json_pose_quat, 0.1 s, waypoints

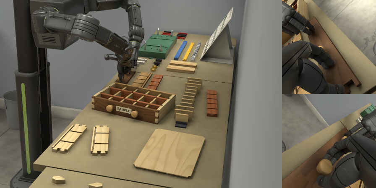R 383 -53 35, 1 -3 -100, -24 97 -3, 29, tips 13 18 104, 20 60 105, 5 60 105, -8 33 54, -18 32 49. L 379 120 25, 1 7 -100, 0 100 7, 38, tips 13 -13 105, 20 -63 105, 5 -65 105, -8 -34 55, -18 -32 50. Base. Camera 883 -1866 720, -20 91 -38, 97 23 4
{"right": {"position": [0.383, -0.053, 0.035], "rotation": [0.002, -0.120, 0.993, -0.014], "gripper": 0.029, "thumb": [0.013, 0.018, 0.104], "index": [0.020, 0.060, 0.105], "middle": [0.005, 0.060, 0.105], "ring": [-0.008, 0.033, 0.054], "little": [-0.018, 0.032, 0.049]}, "left": {"position": [0.379, 0.120, 0.025], "rotation": [0.004, 0.001, 0.999, 0.033], "gripper": 0.038, "thumb": [0.013, -0.013, 0.105], "index": [0.020, -0.063, 0.105], "middle": [0.005, -0.065, 0.105], "ring": [-0.008, -0.034, 0.055], "little": [-0.018, -0.032, 0.050]}, "base": [0.000, 0.000, 0.000]}

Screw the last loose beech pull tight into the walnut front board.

{"right": {"position": [0.382, -0.051, 0.036], "rotation": [0.000, -0.476, 0.880, -0.003], "gripper": 0.030, "index": [0.020, 0.059, 0.105], "ring": [-0.008, 0.033, 0.056], "little": [-0.017, 0.033, 0.049]}, "left": {"position": [0.379, 0.122, 0.019], "rotation": [0.003, 0.005, 0.999, 0.039], "gripper": 0.041, "index": [0.021, -0.067, 0.106], "middle": [0.006, -0.066, 0.106]}}
